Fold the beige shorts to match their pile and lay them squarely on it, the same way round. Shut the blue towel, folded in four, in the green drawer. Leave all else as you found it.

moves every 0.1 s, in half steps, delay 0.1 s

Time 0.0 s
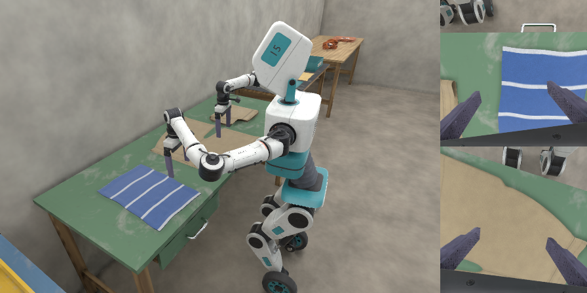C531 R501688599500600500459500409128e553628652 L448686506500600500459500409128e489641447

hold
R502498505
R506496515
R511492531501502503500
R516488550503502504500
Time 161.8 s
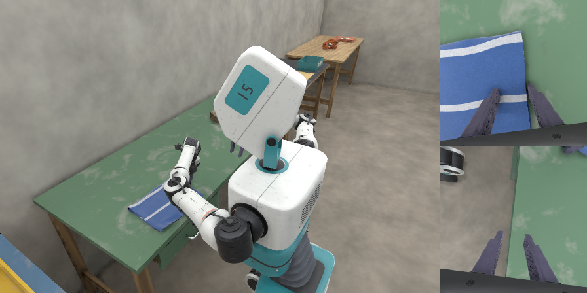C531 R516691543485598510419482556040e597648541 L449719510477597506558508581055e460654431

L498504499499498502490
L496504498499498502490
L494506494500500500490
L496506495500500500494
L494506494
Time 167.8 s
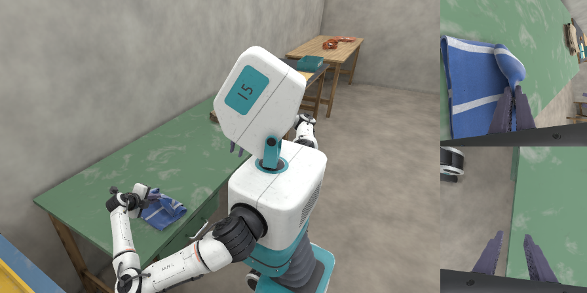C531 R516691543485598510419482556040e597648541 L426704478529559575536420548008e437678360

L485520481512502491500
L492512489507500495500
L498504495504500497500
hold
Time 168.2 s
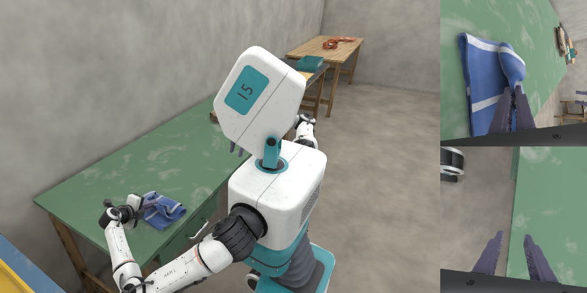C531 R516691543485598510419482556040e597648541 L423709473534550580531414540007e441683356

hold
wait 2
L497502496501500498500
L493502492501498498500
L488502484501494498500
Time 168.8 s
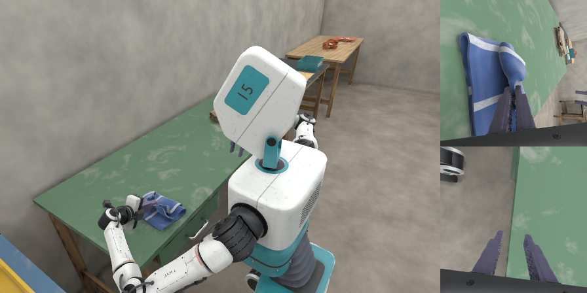C531 R516691543485598510419482556040e597648541 L422709472534549580531414540007e441683356

L485502478501490498500
L482504474499490497500
L482504474499490497500
L487504482501492498500
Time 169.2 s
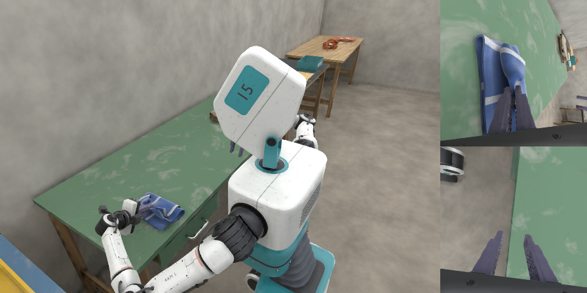C531 R516691543485598510419482556040e597648541 L419709467529549582527414543007e442682351

L492502489501496498500
hold
L498500499
L498500499500498500500
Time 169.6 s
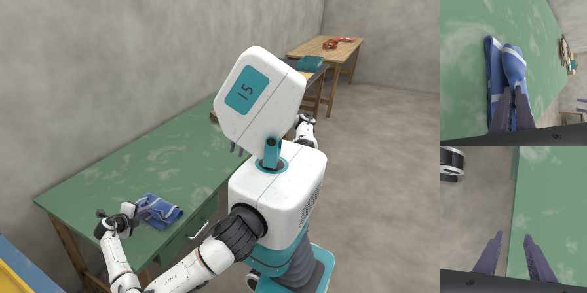C531 R516691543485598510419482556040e597648541 L417710465527549583525413543007e442682348

hold
hold
hold
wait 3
L499496497496500503538
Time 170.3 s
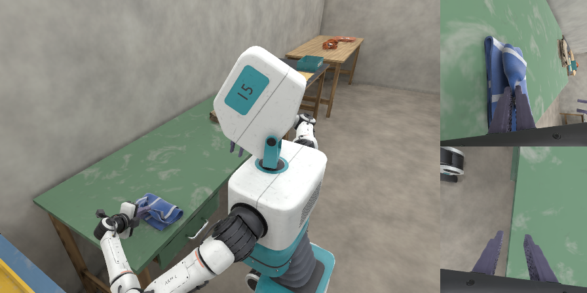C531 R516691543485598510419482556040e597648541 L417710465526549583525414544007e442682348

L497494496492500502500
L497494496492500502500
L497494496492500502500
hold
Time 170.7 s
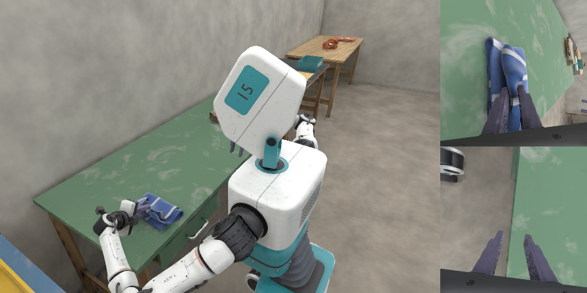C531 R516691543485598510419482556040e597648541 L417709464525554580527417548030e441680348

hold
hold
L500500500
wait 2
L497498494499500502500
L493496487495500504500
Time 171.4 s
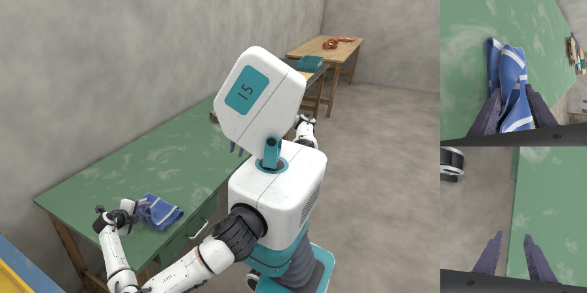C531 R516691543485598510419482556040e597648541 L416709464525556579527417549045e441679348

L485492478491502504500
L477490467488504505500
L474486463485504508500
L476486464482504508500
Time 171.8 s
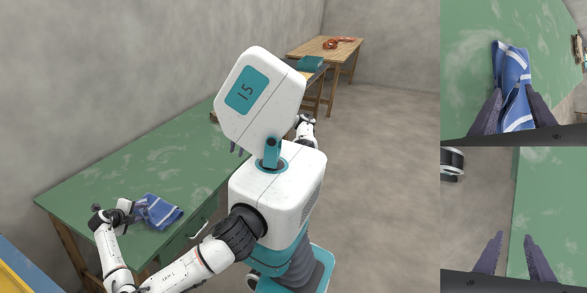C531 R516691543485598510419482556040e597648541 L413707459524561576531421554045e439676347

L479484475482506508500
L486486488484506509500
L493486496483506511500
L496484498481504510500
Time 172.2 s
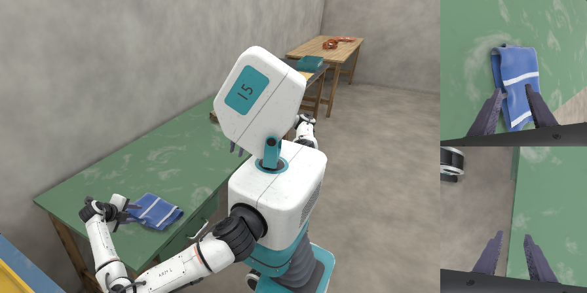C531 R516691543485598510419482556040e597648541 L409704454522572566538431562045e436670348

L496484498481504510500
L496486498484506509500
L496486498484506509500
L497486501484504509500
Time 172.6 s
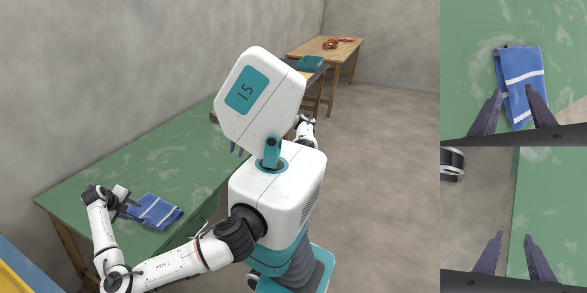C531 R516691543485598510419482556040e597648541 L408700453518582554546444569045e433665354

L499486502484504509500
L500490500486504508500
L500492500490502506500
L500494500494502503500
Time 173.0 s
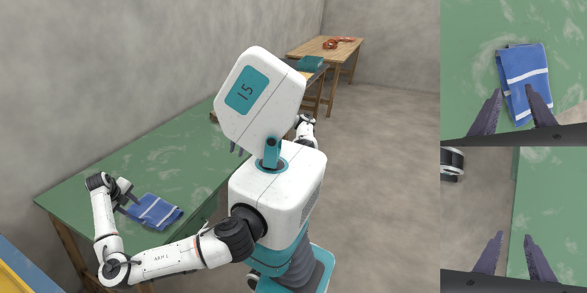C531 R516691543485598510419482556040e597648541 L407697453514589544552456573045e431661360

hold
hold
hold
B496500500
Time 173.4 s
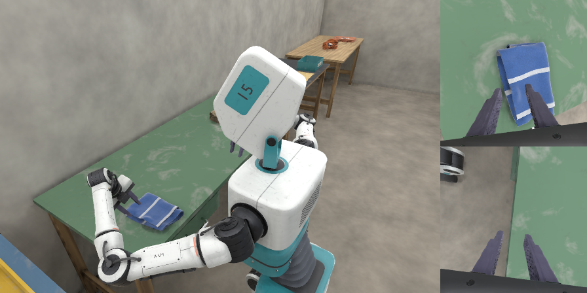C531 R516691543485598510419482556040e597648541 L408697453513590541553459574045e430659361

B484500500
B469500500
R504496497500500500500 B456500500
B449500500
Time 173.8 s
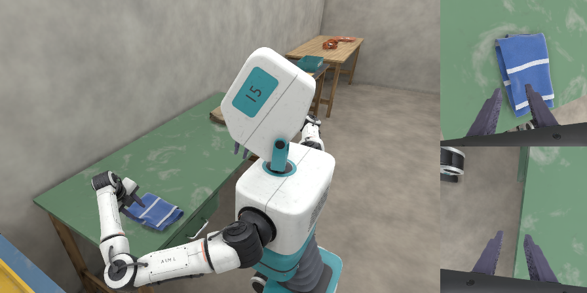C531 R521691539485598509419482556040e603649537 L413697449513590541553459574045e436660357

B448500500
B453500500
B464500500
B479500500
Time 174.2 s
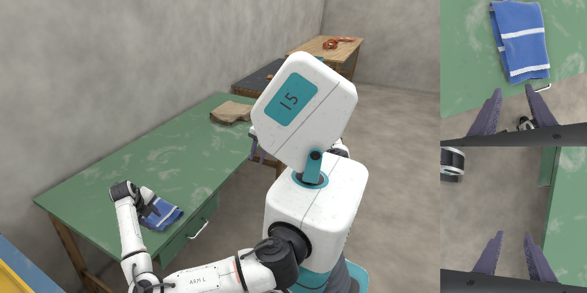C531 R542690524485598510419482556040e621648524 L433696435513590541553459574045e454659344

hold
hold
hold
hold
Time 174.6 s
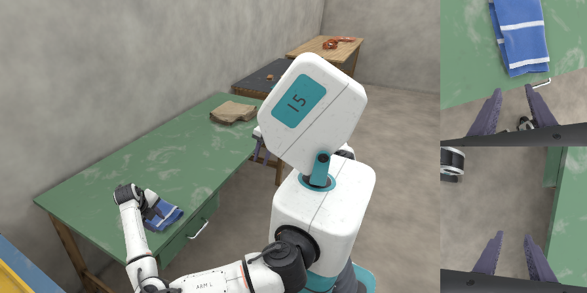C531 R544691523485598509419482556040e625648521 L435697433513590541553459574045e458660341

hold
hold
R492500493500500500490
R484500484
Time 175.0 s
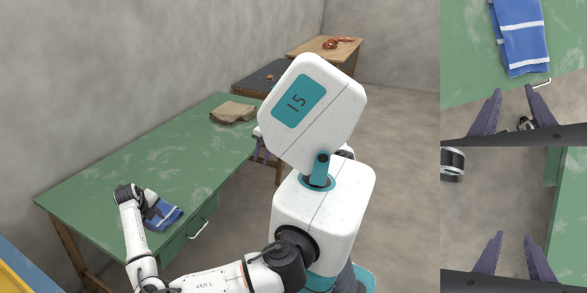C531 R544691523485598509419482556040e625649521 L436697433513590541553459574045e458659341

R468502471
R454504459502498501500
R442506448
R434508441
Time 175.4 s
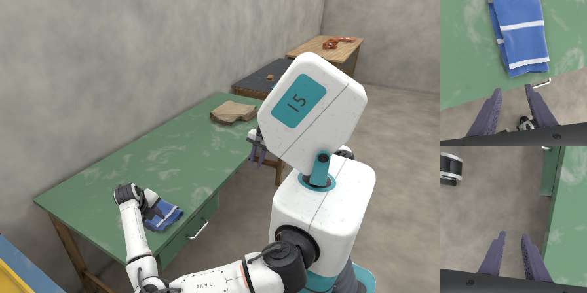C531 R537691517485598510419482555030e617651523 L436697433513590541553459574045e458659341

R433512439499498502500e421506503
R432516440501498503500e423496499
R434518441e423498495
R434522441501498503500e423492490
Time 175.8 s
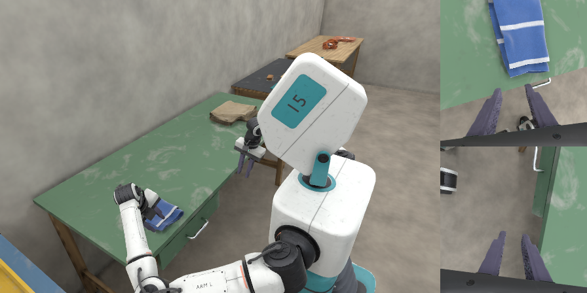C531 R522694503484598510418481554030e598653523 L436697433513590541553459574045e458660341

R434524441e425492487
R435526444501498503500e425506479
R435526444
R435530444501498503500
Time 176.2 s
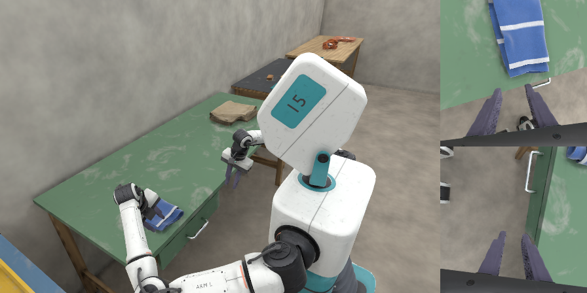C531 R506700489483598511418480553030e581652520 L436696433513590541553459574045e458660341

R436536447
R437542448499498502500
R443548451
R445554454
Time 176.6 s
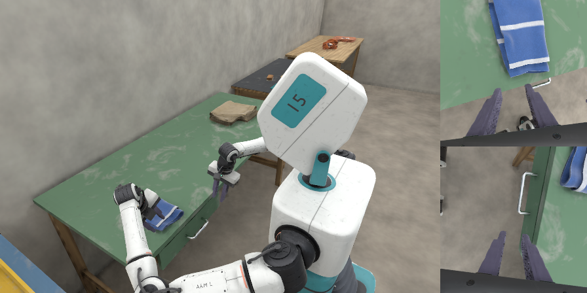C531 R491709477483598511417480552030e565656513 L436697433513590541553459574045e458659341

R448560458
R451562460
R456558467
R464552474
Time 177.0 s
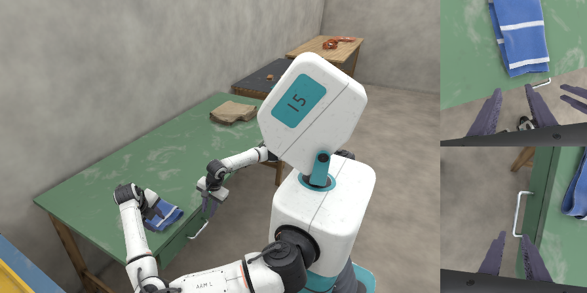C531 R480722467483598511417480552030e554662503 L436697433513590541553459574045e458659341

R476538482
R486522488
R494510494
hold
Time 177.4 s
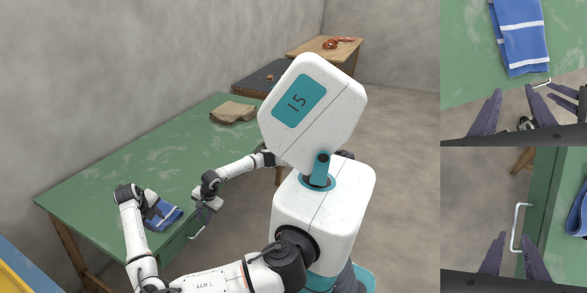C531 R475729463483598511417479552030e550665498 L436697433513590541553459574045e458659341

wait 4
R499500502
hold
hold
hold
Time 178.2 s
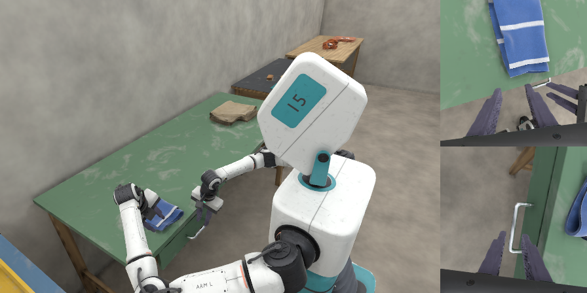C531 R475729464482598511417479552030e550665498 L436697433513590541553459574045e458659341

R497506501
R497512501
R496524500
R493536501
R493546501501500498500
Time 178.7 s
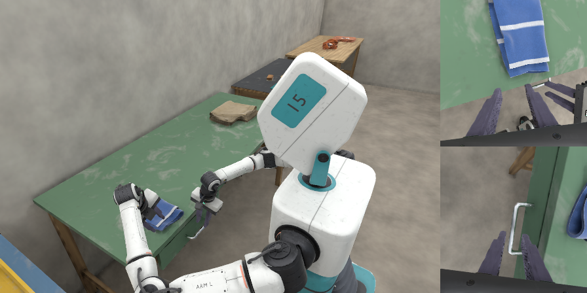C531 R475731464482598511417479552030e550666497 L436697433513590541553459574045e458659341

R493550501
R492546502
R493540501
R495528502
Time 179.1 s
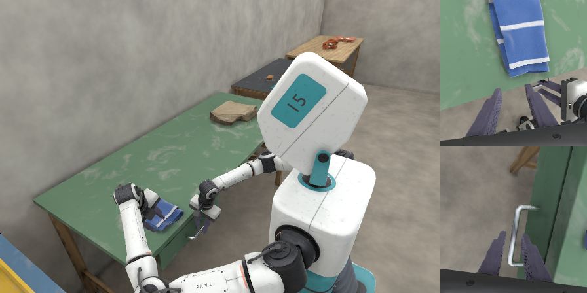C531 R473743464483598511417480552030e549671494 L436697433513590541553459574045e458659341

R496516503
hold
R500502500
hold
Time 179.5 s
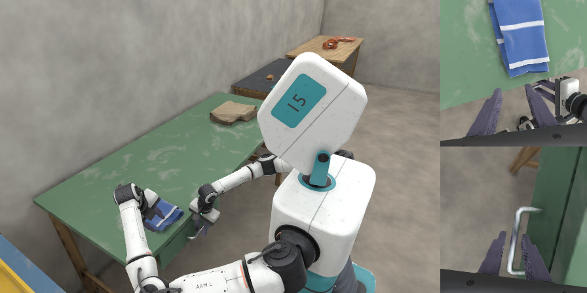C531 R472747465483598511417480552030e549672492 L436697433513590541553459574045e458659341

hold
R500500500500500500470
hold
hold
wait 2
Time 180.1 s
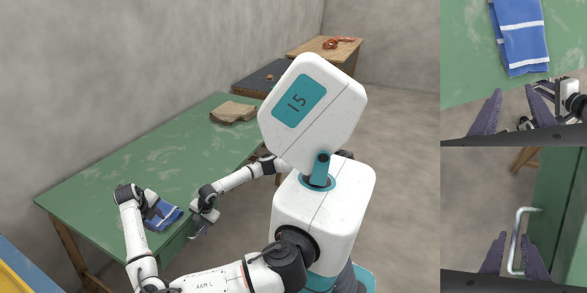C531 R472747465483598511417480552018e549672492 L436697433513590541553459574045e458659341

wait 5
R501500498
hold
hold
R504500497
R508500493
R516500488
R525500484
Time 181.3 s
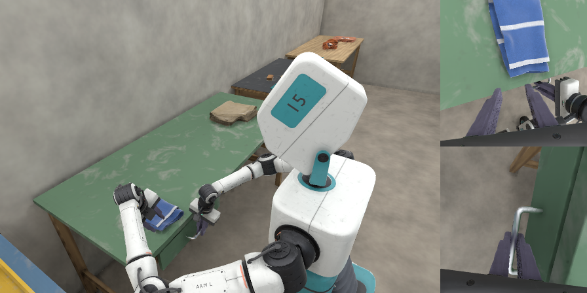C531 R472747464483598511417479552012e549672493 L436697433513590541553459574045e458659341

R533500477
R539500474
R540500472
R540500472
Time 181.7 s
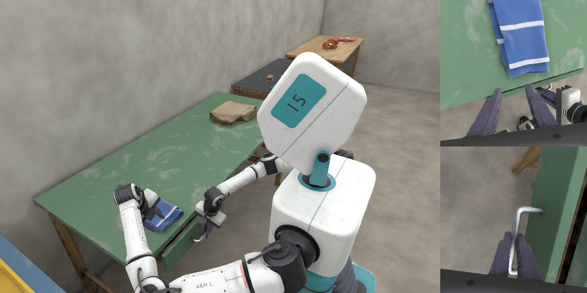C531 R479747460482598512417479552012e552674495 L436697433513590541553459574045e458659341

R543500471
R543500471
R541500470
R541502470
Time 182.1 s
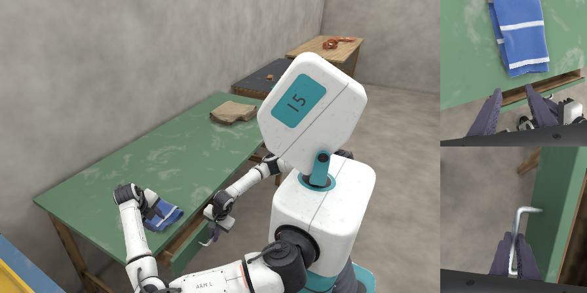C531 R488747455482598512417479552012e555675497 L436697433513590541553459574045e458659341

R541502470
R541502470
R541502470
R541502470
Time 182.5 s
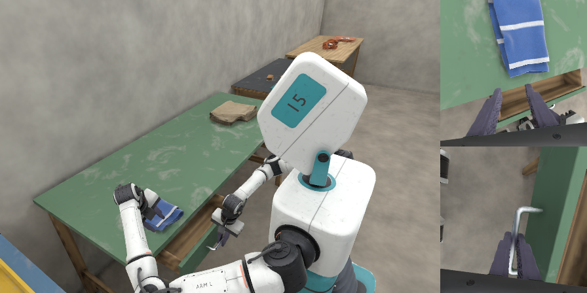C531 R497747449482598512417479552012e557677498 L436697433513590541553459574045e458659341

R541502470
R542502468
R542502468
R541502470
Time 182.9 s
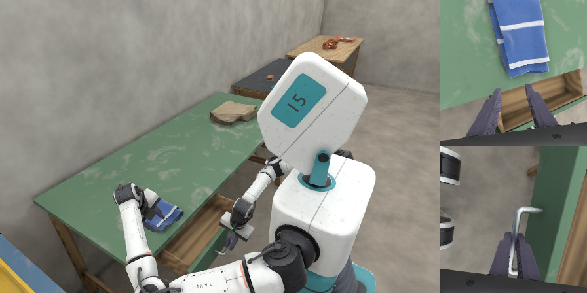C531 R506747443482598512417479552012e559679498 L436697433513590541553459574045e458659341

R541502470
R541502470
R541502470
R542502468
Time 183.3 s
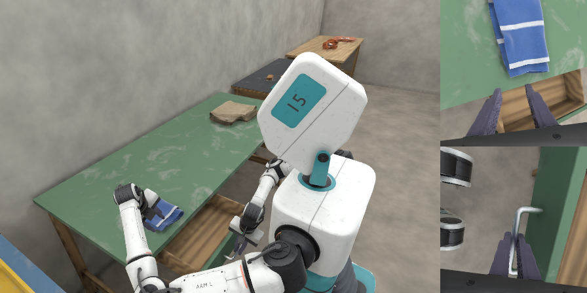C531 R514747438482598512417479552012e560682497 L436697433513590541553459574045e458659341

R539502471
R535502473
R528502479
R519502483
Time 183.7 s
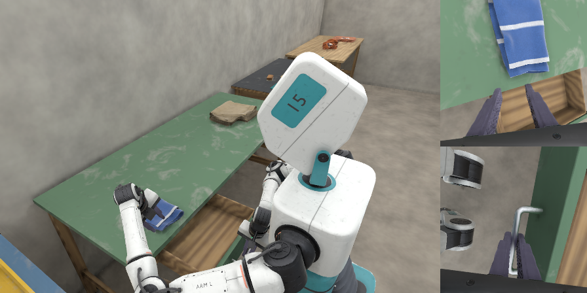C531 R523747432482598512417479552012e560684495 L436697433513590541553459574045e458659341

R510502490
R504502493
hold
hold
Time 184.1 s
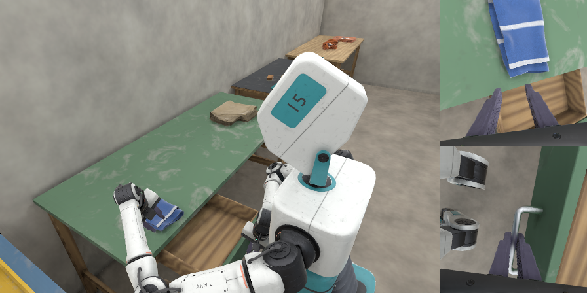C531 R526747431483598512417479551012e560685494 L436697433513590541553459574045e458659341

L499500506499500502523
L500500513497498505500
L499502527494498511500
L499502540491498516500
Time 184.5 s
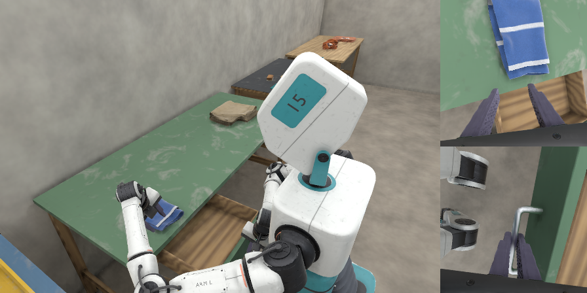C531 R526747431483598512417479551012e560685494 L435697435510591540553462575066e458659343

L497504551489496521500
L494504556489496524500
L491504559489496524500
L491504559489496524500
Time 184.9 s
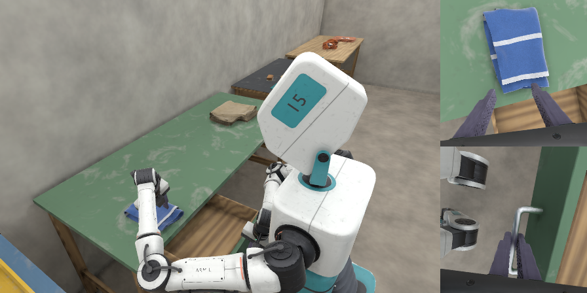C531 R526747431483598512417479551012e560685494 L434698447494595532557477579068e457657354

L491504559488496526500
L488506560488496526500
L486508559488496523500
L488510560487498520500
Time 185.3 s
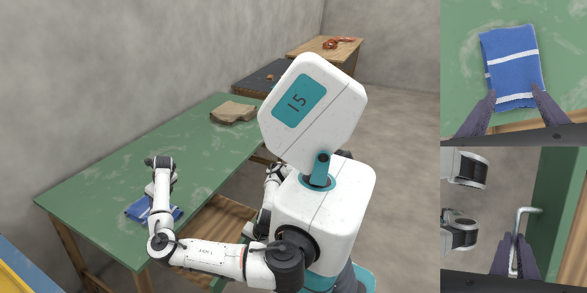C531 R526747431483598512417479551012e560685494 L432699460476595522557495582068e460653371

L486520563487500516500
L485534560489500512500
L486538551491500509500
L488536543492500507500
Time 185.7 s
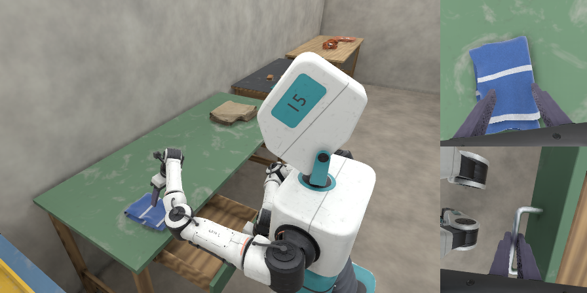C531 R526747431483598512417479551012e560685494 L429704474466593512556510582068e469649391

L492526532494500506500
L495516518498500504500
L496506507499500502500
L498502504
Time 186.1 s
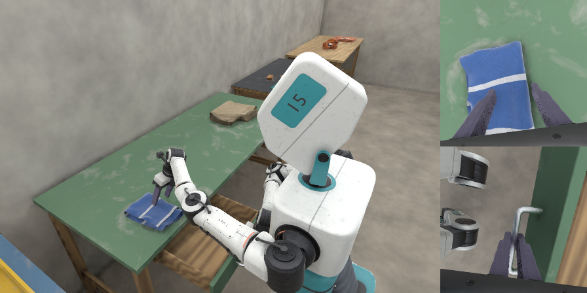C531 R526747431483598512417479551012e560685494 L427709479463593508555515582068e479648403

hold
hold
L500504500
L500508500
L500516500
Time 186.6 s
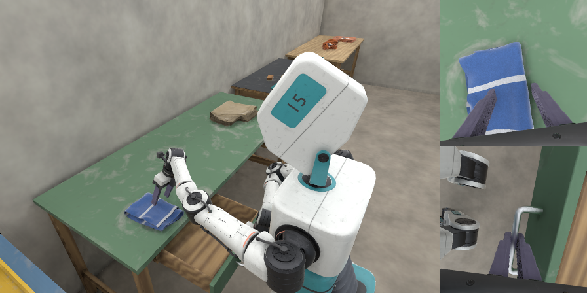C531 R526747431483598512417479551012e560685494 L427710480463592508555515582068e480648404

L501522498
L500524500
L500522500502500501500
L500516500
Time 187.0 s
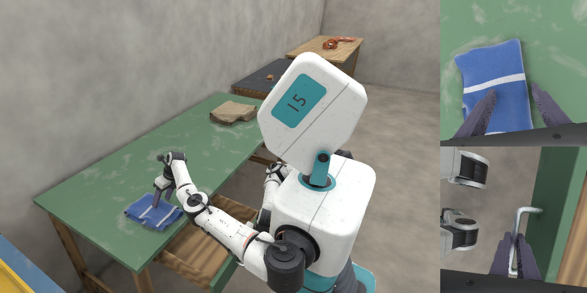C531 R526747431483598512417479551012e560685494 L427714480463592508555515582068e480650405

L498510499
hold
hold
hold
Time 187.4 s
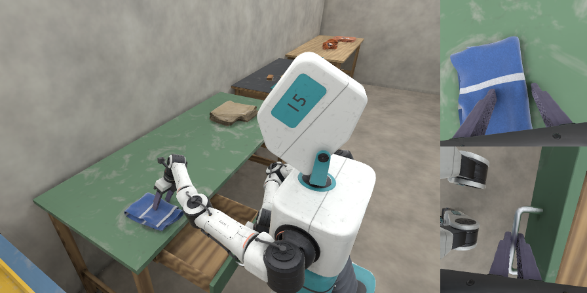C531 R526747431483598512417479551012e560685494 L427716480462592508555515582068e480652404

L500502500
L500504500
L500504500
hold
L497504501
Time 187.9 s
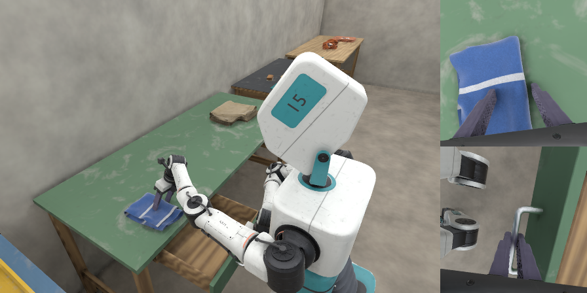C531 R526747431483598512417479551012e560685494 L427717480462592508555515582069e480652404

hold
hold
L500502500
L498504499
hold
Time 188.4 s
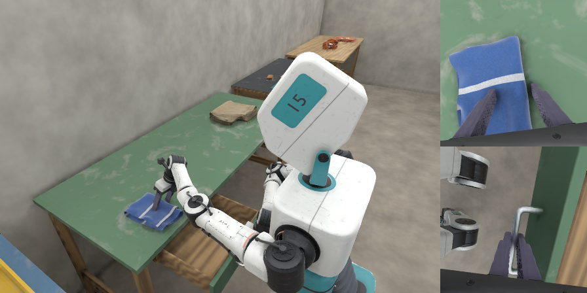C531 R526747431483598512417479551012e560685494 L427717480462592508555515582068e481652404

L497504501
hold
hold
hold
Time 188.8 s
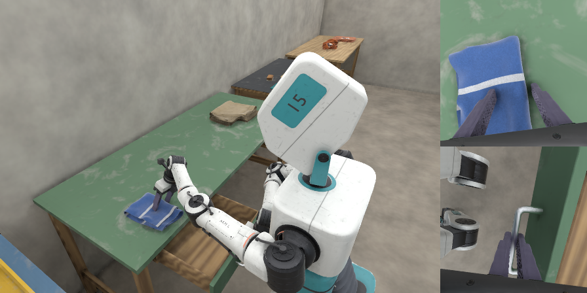C531 R526747431483598512417479551012e560685494 L427718480462592508555515582069e481652405

L498502499501500498482
L497502496500500500500
L494502494
L493504492499500502500
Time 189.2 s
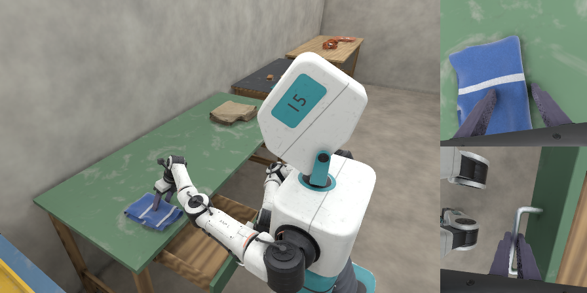C531 R526747431483598512417479551012e560685494 L427718479462592508555516582068e481652405

L496502495
L497504496498498499497
L496504495498498499490
hold
